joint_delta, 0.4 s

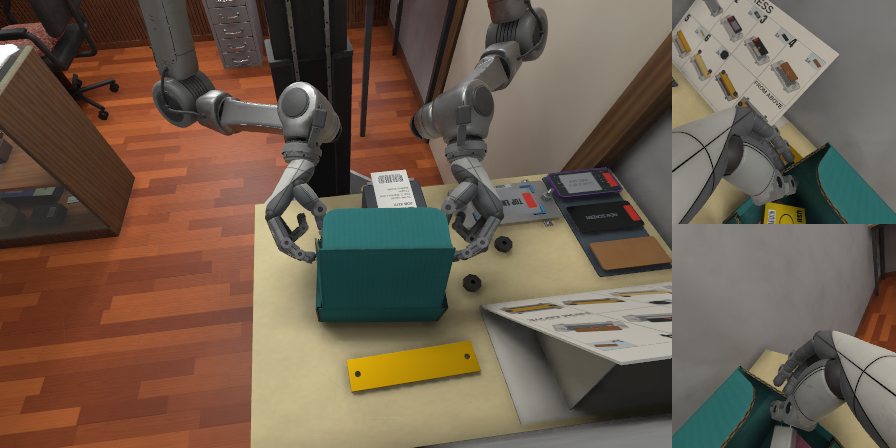R joints 4 14 -51 110 -44 -82 151, 541 -100 940, 78 35 -51, 30 -94 -18, 16, tips 16 34 134, 25 68 135, 7 63 136, -11 44 71. L joints 10 33 -49 113 -18 -54 142, 587 109 940, 50 -71 -48, -71 -66 23, 15, tips 16 -35 134, 25 -68 135, 7 -65 135, -11 -44 71. Torso joints 850. Base. Camera 810 -116 1423, -54 10 -84, 22 98 -2

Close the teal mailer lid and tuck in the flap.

R504499502498505499499490t501507500i500492500m500498499r500500500 L505497499497502498499490t501493500i500507500m500501499r500500499 B500500500
